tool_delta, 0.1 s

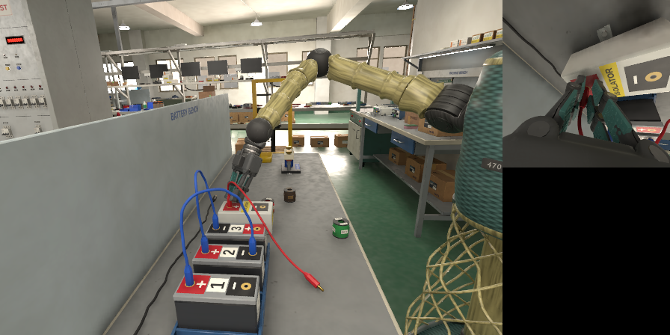R -70 355 841, -39 86 -33, 67 1 -74, 15. Base. Camera 460, -1 29 96, 100 4 0

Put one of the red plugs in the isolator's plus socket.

R501500501500503500485
